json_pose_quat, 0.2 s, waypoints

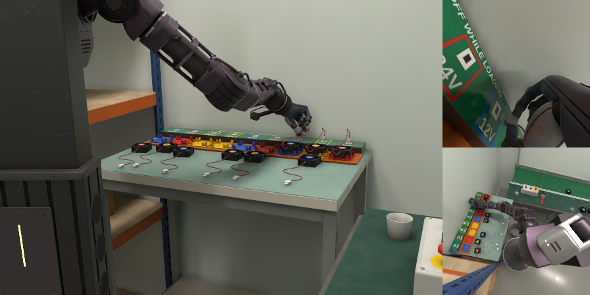R 467 -596 42, -13 -52 -85, 90 -41 12, 4, tips 14 26 90, 17 47 92, 5 38 53, -9 36 47, -19 36 43. Base. Camera -962 -442 379, 97 7 -25, 6 -100 -3
{"arm": {"position": [0.467, -0.596, 0.042], "rotation": [0.195, 0.816, 0.507, -0.198], "gripper": 0.004, "thumb": [0.014, 0.026, 0.090], "index": [0.017, 0.047, 0.092], "middle": [0.005, 0.038, 0.053], "ring": [-0.009, 0.036, 0.047], "little": [-0.019, 0.036, 0.043]}, "base": [0.000, 0.000, 0.000]}

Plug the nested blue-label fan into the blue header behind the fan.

{"arm": {"position": [0.474, -0.600, 0.036], "rotation": [0.198, 0.814, 0.507, -0.201], "gripper": 0.000, "thumb": [0.015, 0.033, 0.087], "index": [0.017, 0.039, 0.087], "little": [-0.018, 0.036, 0.043]}}
